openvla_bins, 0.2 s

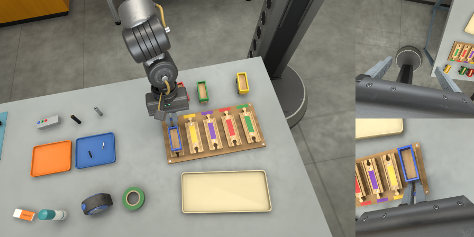R -16 17 698, 12 66 74, -98 18 1, 7. L 502 -147 426, 8 40 91, -99 10 4, 110. Camera 687, -8 -40 -91

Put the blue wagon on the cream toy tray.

132 125 106 128 130 133 0 128 128 128 128 128 128 255
